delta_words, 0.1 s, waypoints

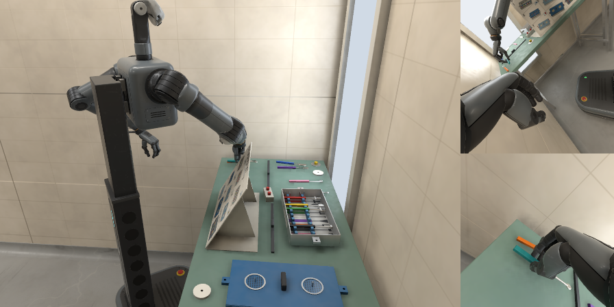R 29 765 1648, -1 100 1, 10 -1 99, 7, tips 17 35 123, 25 59 124, 6 58 124, -13 42 57. L -455 745 1677, 0 100 0, -95 0 31, 19, tips 17 -29 123, 25 -65 124, 6 -64 124, -13 -40 67. Base. Camera 810, 0 40 91, 100 1 0

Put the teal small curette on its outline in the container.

R right 2 up 36 near 5 close 7t502516495i499492497m500493497r500500499 L left 1 tipaway 0 open 1t501500500i500500500m500500500r500500500 B500500499
